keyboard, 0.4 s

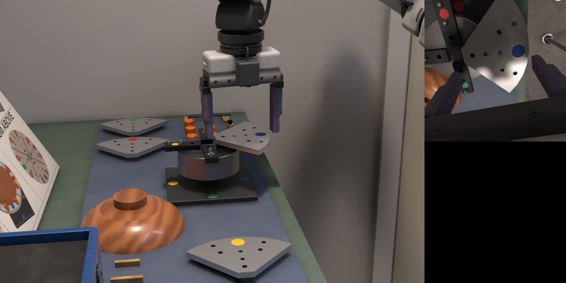R 38 330 952, 0 100 -1, 97 0 22, 95. Camera 446, -1 35 94, 100 3 0

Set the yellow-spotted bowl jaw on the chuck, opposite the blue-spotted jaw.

> a5 r2 s96 q34
